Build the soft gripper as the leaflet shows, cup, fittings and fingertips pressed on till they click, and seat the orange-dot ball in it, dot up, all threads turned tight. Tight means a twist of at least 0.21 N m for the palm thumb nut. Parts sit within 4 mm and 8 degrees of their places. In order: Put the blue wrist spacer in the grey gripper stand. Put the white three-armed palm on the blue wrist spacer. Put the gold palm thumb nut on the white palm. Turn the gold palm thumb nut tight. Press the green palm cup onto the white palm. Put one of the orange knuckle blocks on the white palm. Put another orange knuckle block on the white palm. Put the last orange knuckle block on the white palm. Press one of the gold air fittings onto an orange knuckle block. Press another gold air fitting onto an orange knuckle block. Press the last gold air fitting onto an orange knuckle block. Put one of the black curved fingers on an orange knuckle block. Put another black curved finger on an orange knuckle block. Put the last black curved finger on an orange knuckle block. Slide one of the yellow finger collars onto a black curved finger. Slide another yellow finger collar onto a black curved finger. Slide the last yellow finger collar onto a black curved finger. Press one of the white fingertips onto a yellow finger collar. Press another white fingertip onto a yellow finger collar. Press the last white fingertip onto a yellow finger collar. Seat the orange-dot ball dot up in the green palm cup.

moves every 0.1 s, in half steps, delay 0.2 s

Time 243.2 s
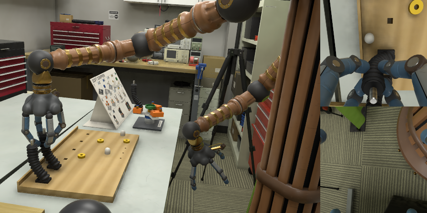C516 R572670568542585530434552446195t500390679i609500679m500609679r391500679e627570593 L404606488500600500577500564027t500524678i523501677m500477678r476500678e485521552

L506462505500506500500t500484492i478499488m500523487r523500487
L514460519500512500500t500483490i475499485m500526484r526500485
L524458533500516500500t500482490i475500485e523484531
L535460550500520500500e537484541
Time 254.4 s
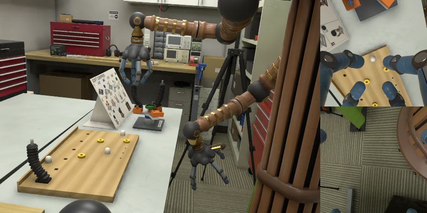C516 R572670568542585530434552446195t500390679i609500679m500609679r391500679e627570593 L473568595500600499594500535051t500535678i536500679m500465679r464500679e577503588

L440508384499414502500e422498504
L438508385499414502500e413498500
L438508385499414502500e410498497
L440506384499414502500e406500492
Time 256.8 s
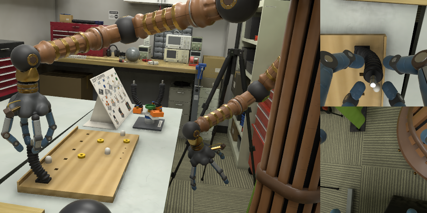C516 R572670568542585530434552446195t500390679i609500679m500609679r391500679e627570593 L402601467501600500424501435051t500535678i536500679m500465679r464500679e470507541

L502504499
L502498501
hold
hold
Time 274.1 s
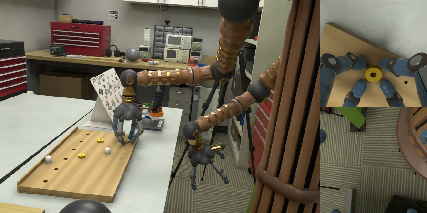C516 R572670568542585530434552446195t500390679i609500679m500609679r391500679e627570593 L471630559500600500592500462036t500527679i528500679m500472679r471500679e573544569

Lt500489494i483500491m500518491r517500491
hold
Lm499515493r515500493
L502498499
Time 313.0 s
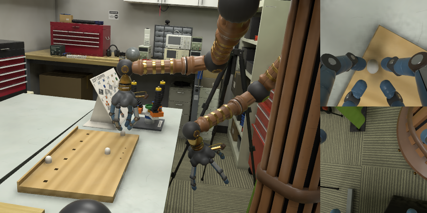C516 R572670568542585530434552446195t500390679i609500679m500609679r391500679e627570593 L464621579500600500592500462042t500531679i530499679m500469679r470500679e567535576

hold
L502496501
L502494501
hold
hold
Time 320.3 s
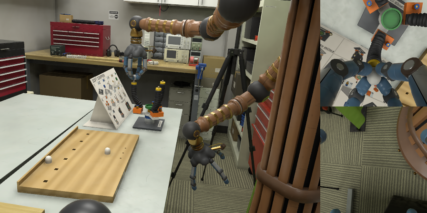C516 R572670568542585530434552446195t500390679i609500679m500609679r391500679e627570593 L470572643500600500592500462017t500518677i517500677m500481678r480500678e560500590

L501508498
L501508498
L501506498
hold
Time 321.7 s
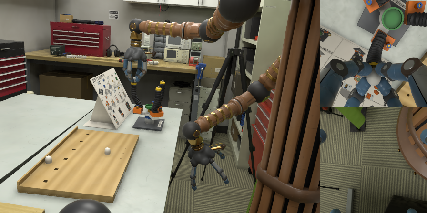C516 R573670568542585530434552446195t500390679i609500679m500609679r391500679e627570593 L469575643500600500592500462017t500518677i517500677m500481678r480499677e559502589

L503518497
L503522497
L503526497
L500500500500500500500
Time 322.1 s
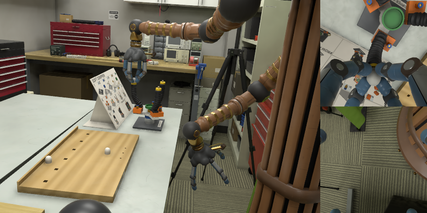C516 R573670568542585530434552446195t500390679i609500679m500609679r391500679e627570593 L469576643500600500592500462017t500518677i517500677m500481677r480499677e559503589

L502500499
hold
hold
hold
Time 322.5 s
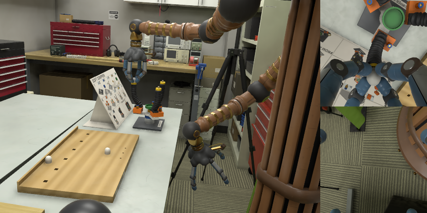C516 R572670568542585530434552446195t500390679i609500679m500609679r391500679e627570593 L469576644499600500592500462017t500518677i517500677m500481677r480499677e559503589

hold
L503500497
L505498494500498500500t500487493i479500488m500521488r522501488
L507498496500496500500t500490494i483500490m500518490r518501490
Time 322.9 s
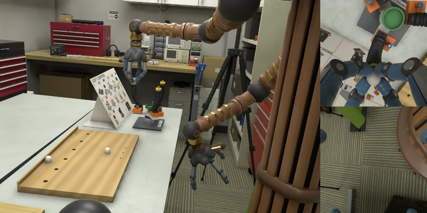C516 R572670568542585530434552446195t500390679i609500679m500609679r391500679e627570593 L469576643500600500592500462017t500518677i517500677m500481677r480499677e559503589

L508498498500496500500t500492495i485500492m500515492r515501492
L503500497t500493496i487500493m500512493r513500493
L499504498t500493497i489500494m500511495r512500494
Lt500494497i490499495m500510495r511500495
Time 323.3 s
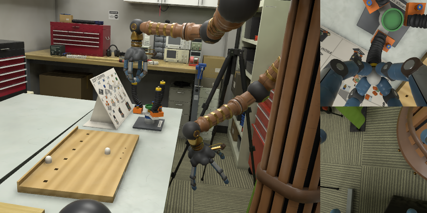C516 R572670568542585530434552446195t500390679i609500679m500609679r391500679e627570593 L470576643499600500593500463018t500518677i518500678m500481678r480500678e561503589

Li490500495m500509495r510500495
Lt500495498i491500496m500509496r510500496
Lr509500496
Lt500497498i493500497m500507497r507500497
Lt500499499i498500499m500502499r503500499
L501502498t500501500i500500499m500500499r499500500
L503498497t500501500i501500500m500499500
L504494499t500502500i502500500m500498500r498500500
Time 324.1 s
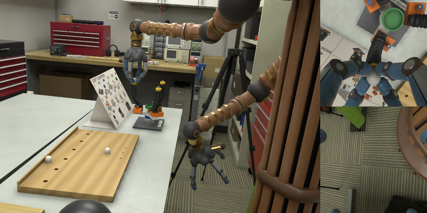C516 R572670568542585530434552446195t500390679i609500679m500609679r391500679e627570593 L470576643499600500593501464020t500519678i519500678m500479678r479499678e560503589

L502482499t500503500i502500500m500498500r498500500
L501468498t500506500i507500500m500494500r494500500
L500452492t500508500i509500500m500492500r492501500
L499444482500498500500t500507501i508500501m500494501r494501501e498468507
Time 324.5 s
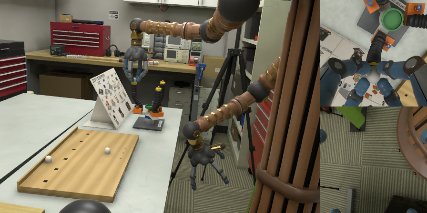C516 R572670568542585530434552446195t500390679i609500679m500609679r391500679e627570593 L470573643500600500593500464026t500522678i521500678m500477678r477499678e560503589

L494456452i505500501e507480504
L492478421
L488502401m500499500r499500500
L487514396
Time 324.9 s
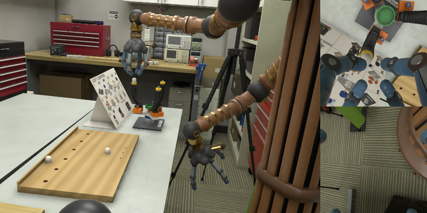C516 R573670568542585530434552446195t500390679i609500679m500609679r391500679e627570593 L469564636499600500594501465040t500530679i530500679m500470679r470500679e563498590

L486524394e505526494
L486530394498500499500e500526494
L486530394e498530492
L488530393
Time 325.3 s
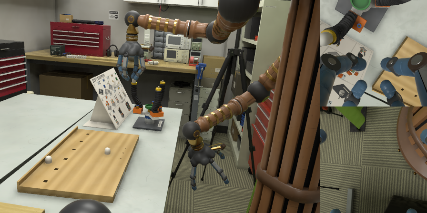C516 R572670568542585530434552446195t500390679i609500679m500609679r391500679e627570593 L466567613500600501594501465041t500530679i530500679m500469679r469500679e568503589

L488532393
L487536396
L486540400e481534491
L488544401e478534490
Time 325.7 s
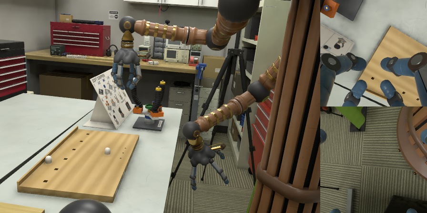C516 R572670568542585530434552446195t500390679i609500679m500609679r391500679e627570593 L463575590500600501593500465041t500530679i530500679m500469679r469500679e568510587

L489546403e477540486
L489550403e475542484
L489550403e472542483
L489550405e470544482
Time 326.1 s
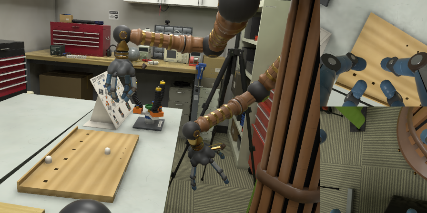C516 R572670568542585530434552446195t500390679i609500679m500609679r391500679e627570593 L460585569500600500593500464041t500530679i530500679m500469679r469500679e563518584

L489552405e467544478
L490554407e466544476
L491556411e466544475
L491558417e468544474
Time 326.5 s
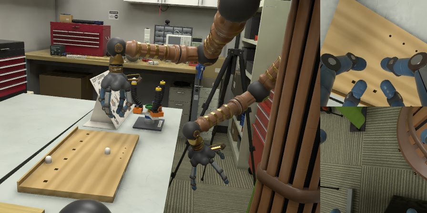C516 R572670568542585530434552446195t500390679i609500679m500609679r391500679e627570593 L457595550500600500593500465041t500530679i530500679m500469679r469500679e557528580

L492556429e472540475
L494556443e480536474
L497552461e490530478
L500546479e496522485
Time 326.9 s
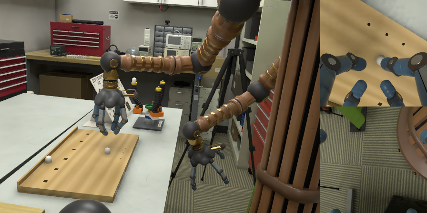C516 R572670568542585530434552446195t500390679i609500679m500609679r391500679e627570593 L455609532500600500594500465041t500530679i530500679m500469679r469500679e550537574

L504536491
L504526499
L502514499
hold
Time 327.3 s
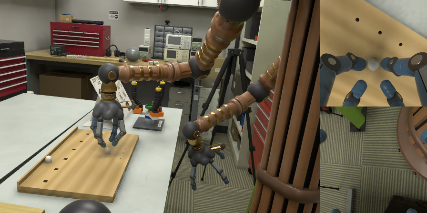C516 R572670568542585530434552446195t500390679i609500679m500609679r391500679e627570593 L454619526500600500594500465041t500530679i530500679m500469679r469500679e548542571

hold
hold
L504506499
L504518499
L502524499
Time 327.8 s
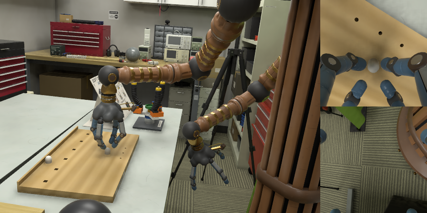C516 R572670568542585530434552446195t500390679i609500679m500609679r391500679e627570593 L454621526500600500594500465041t500530679i530500679m500469679r469500679e548543570

L502526501
L504522499
L504516499
L502508499
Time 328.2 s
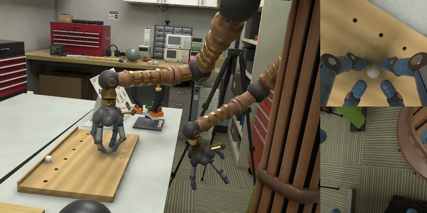C516 R572670568542585530434552446195t500390679i609500679m500609679r391500679e627570593 L454627526500600500594500465041t500530679i530500679m500469679r469500679e549545569

hold
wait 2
Lt500495500i495500500m500506500r506500500
Lt500489500i489500500m500511500r512500500
Lt500488500i488500500m500512500r513500500
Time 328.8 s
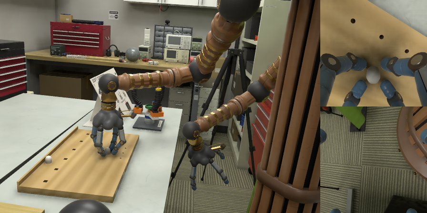C516 R572670568542585530434552446195t500390679i609500679m500609679r391500679e627570593 L454629526500600500594500465041t500530679i530500679m500469679r469500679e549546568

Lt500497499i495500498m500505498r505500498
Lt500491496i486500493m500514493r514500493
Lt500485491i478500486m500523486r522500486
Lt500481489i473500484m500527484r527500483
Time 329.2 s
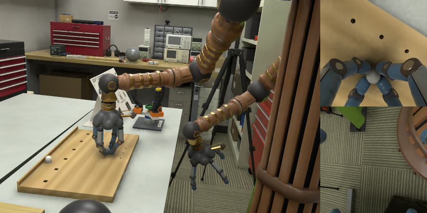C516 R572670568542585530434552446195t500390679i609500679m500609679r391500679e627570593 L454629526500600500594500465022t500520679i521500679m500479679r480500680e549546568

hold
L502488499i474500484m500526484
L502472499e499486511
L506456507
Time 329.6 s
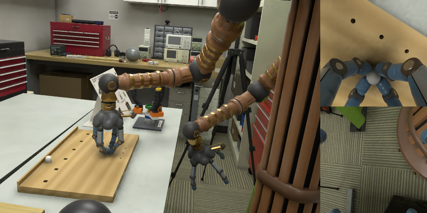C516 R572670568542585530434552446195t500390679i609500679m500609679r391500679e627570593 L454629526500600500594500465018t500518678i519500678m500481678r481500678e549546568

L513446517
L521438531
L528434546
L534434561e544456531
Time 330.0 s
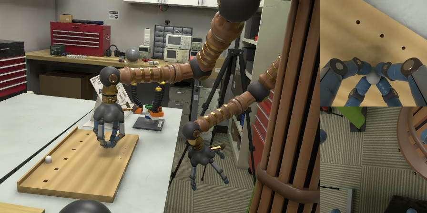C516 R572670568542585530434552446195t500390679i609500679m500609679r391500679e627570593 L455621528500600500594500465017t500518678i519500678m500481678r481500678e550543571

L541436569e553452531
L544436575e557454525
L545438577e559454523
L545438578e557454519
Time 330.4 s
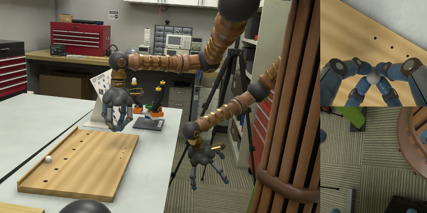C516 R572670568543585530434552446195t500390679i609500679m500609679r391500679e627570593 L461608539499600500594501465017t500518678i519500678m500481678r481500678e560534577

L545440578e556456515
L545442578e554454514
L545442578e551454510
L545440578e548456507
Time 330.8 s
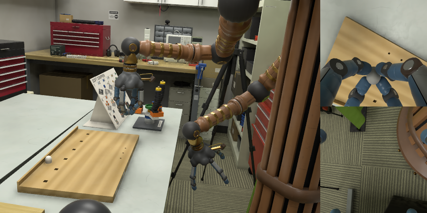C516 R572670568542585530434552446195t500390679i609500679m500609679r391500679e627570593 L472593558500600500594500465017t500518678i519500678m500481678r482500678e574524581

L545440578e545456506
L545442578e543456504
L545442578e538456503
L545442577e536456502
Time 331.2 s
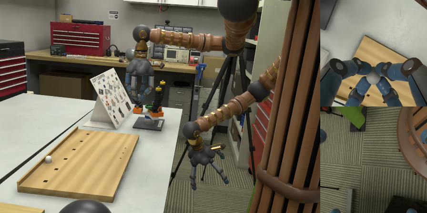C516 R572670568542585530434552446195t500390679i609500679m500609679r391500679e627570593 L482580576500600500594500465017t500518678i519500678m500481678r482500678e586514582

L543440577t500482489i474499484m499526484r526501484
L544442579
L545448577
L544454573
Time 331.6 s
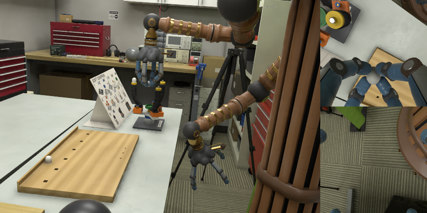C516 R572670568542585530434552446195t500390679i609500679m500609679r391500679e627570593 L491569592500600500594500465017t500518678i519500678m500481678r482500678e595504583

L540466568e515470500
L533488555
L521512538
L512528519
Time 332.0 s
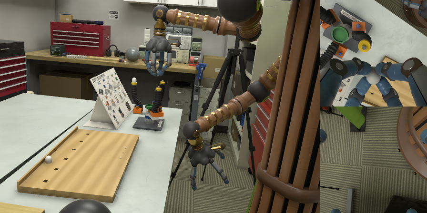C516 R573670568542585530434552446195t500390679i609500679m500609679r391500679e627570593 L501557611500600499594500465017t500518678i519500678m500481678r482500678e601497582

L504530505
L499520498
L499508496
hold
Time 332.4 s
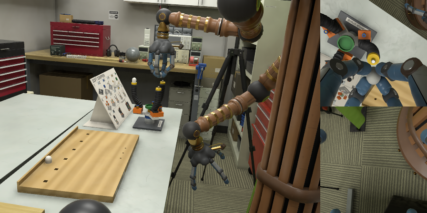C516 R573670568542585530434552446195t500390679i609500679m500609679r391500679e627570593 L504562617500600499594500465017t500518678i519500678m500481678r482500678e602499581

hold
L501498498
hold
Lr525502485
hold
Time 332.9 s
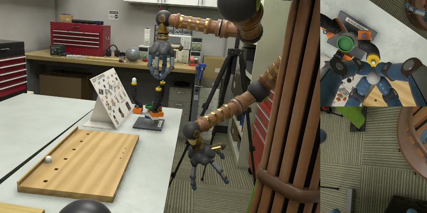C516 R573670568542585530434552446195t500390679i609500679m500609679r391500679e627570593 L504563617500600500594500465017t500518678i519500678m500481678r482500678e602500581

L499498496
hold
hold
L501500498
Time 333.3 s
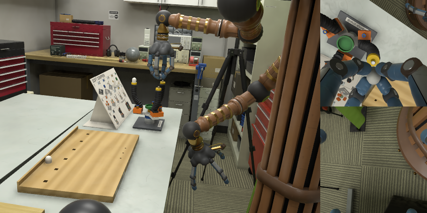C516 R573670568542585530434552446195t500390679i609500679m500609679r391500679e627570593 L504563617500600500594500465017t500518678i518500678m500481678r481500678e602500581

hold
L501502498
L499506498
L499510498
L499510498t500481488i474500484m500525485
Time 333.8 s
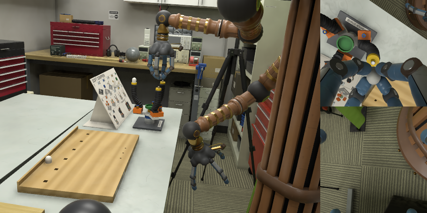C516 R573670568542585530434552446195t500390679i609500679m500609679r391500679e627570593 L504564617500600500594500465017t500518678i518500678m500481678r481500678e602500581

L501508498
L501508498
L501508498
L499508498
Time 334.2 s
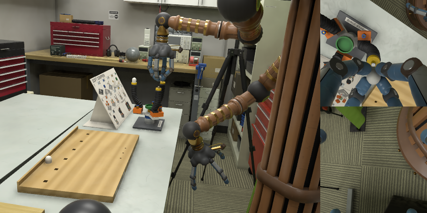C516 R573670568542585530434552446195t500390679i609500679m500609679r391500679e627570593 L504566617500600500594500465017t500518678i518500678m500481678r481500678e602502581

L499510498
L501510498
L501508498e495496504
L499508498e495496504
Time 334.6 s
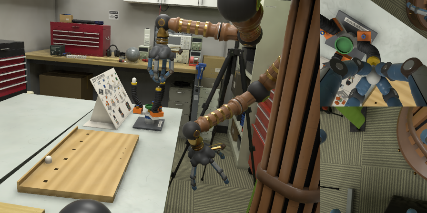C516 R573670568542585530434552446195t500390679i609500679m500609679r391500679e627570593 L504568617500600500594500465017t500518678i518500678m500481678r481500678e602503580

L499508498e494504502
L499508498
L501508498
L501508498
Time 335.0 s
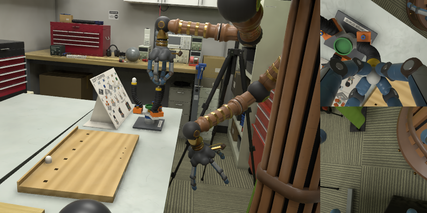C516 R573670568542586530434552446195t500390679i609500679m500609679r391500679e627570593 L504571617500600500594500465017t500518678i518500678m500481678r481500678e602503580

L501508498
L501508498
L499508498
L499508498
